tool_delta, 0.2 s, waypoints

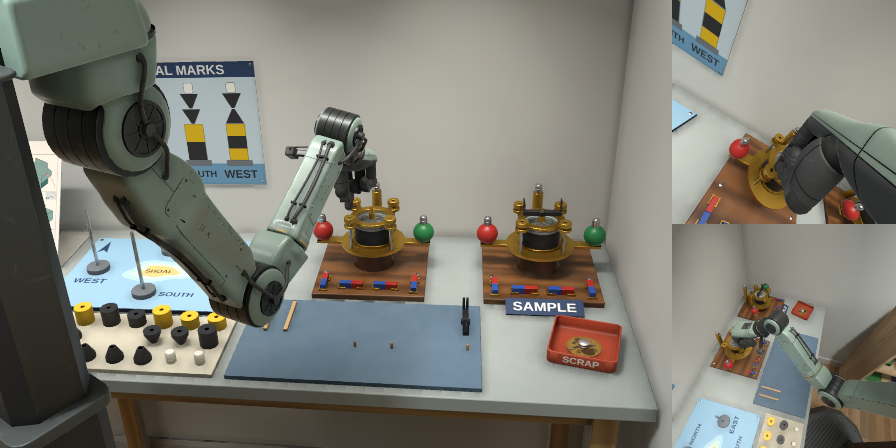R -10 697 1438, 1 100 9, 24 -9 97, 0, tips 28 54 97, 24 56 148, 8 52 90, -13 48 80. Base. Camera 878, -3 46 89, 100 6 0

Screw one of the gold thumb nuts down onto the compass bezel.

R495493498488501511500t499499500i499501501m500500500r500500500 B500500500
